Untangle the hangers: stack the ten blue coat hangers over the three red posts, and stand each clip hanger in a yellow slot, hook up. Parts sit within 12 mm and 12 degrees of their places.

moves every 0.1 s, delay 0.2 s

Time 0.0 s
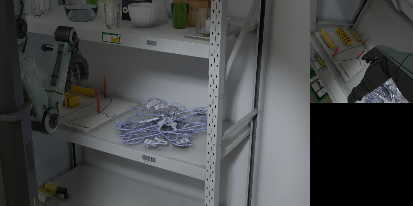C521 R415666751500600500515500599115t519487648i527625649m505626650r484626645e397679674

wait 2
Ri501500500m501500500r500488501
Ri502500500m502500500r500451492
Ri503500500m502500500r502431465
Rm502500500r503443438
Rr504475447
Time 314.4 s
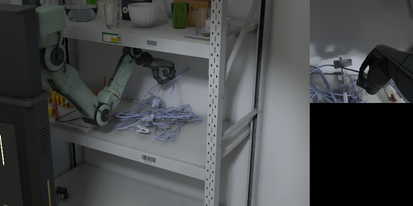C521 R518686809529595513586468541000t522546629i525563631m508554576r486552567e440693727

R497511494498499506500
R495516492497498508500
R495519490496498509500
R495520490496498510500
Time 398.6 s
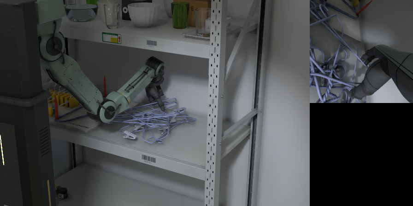C521 R506714807533594506466506594091t520500649i531611650m508612650r487549580e448686718

Rt500499500m500495500
Rt500502500i500498500m501500500
Rt500513501i500494501m500497500r500500498
Rt500522500i499489500m500493499r500500496
Rt501527499i499486500m499488498
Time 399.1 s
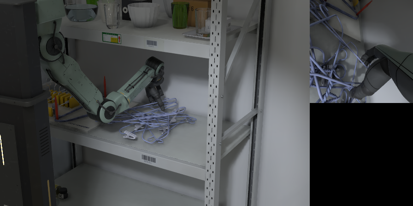C521 R506714807533594506466506594088t520500649i531608650m509607650r487549580e448686718

Rt501525500r500500497
Rt502526499i499485500m500487499r500500497
Rr500500497
Rr500501497
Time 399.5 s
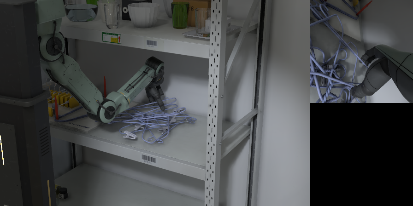C521 R506714807533594506466506594084t519504649i531607650m508606649r487549575e448686718

Rr500501497
hold
Rr500501497
hold
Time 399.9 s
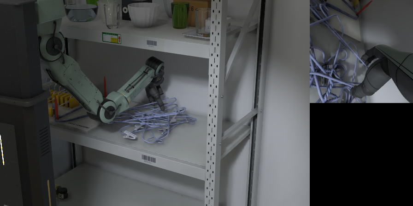C521 R506714807533594506466506594083t520504649i531607650m508606650r487550571e448686718

hold
R500496498501503499500m499488499r500501498
R500491495501506498500
R499485491501509497500
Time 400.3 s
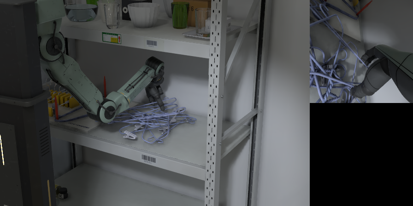C521 R506713807533594506466506594083t520504649i531607650m508606650r486551568e447686717

R499480489501512496500
R498480488501513496500
R499481488502513496500
R500486484504511496500t501525499i499482500m500491499
